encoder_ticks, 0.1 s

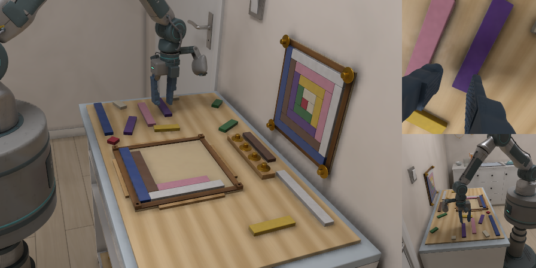R joints -22 46 96 0 39 104, 571 214 862, -2 -1 -100, 99 14 -2, 34. Torso joints 200. Base. Camera 172 -997 1446, 35 80 -49, 93 -37 6
1801,2570,3135,2043,2497,3230,34,200,0,0,2048

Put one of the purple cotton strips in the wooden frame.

1769,2601,3088,2048,2503,3344,34,200,0,0,2048
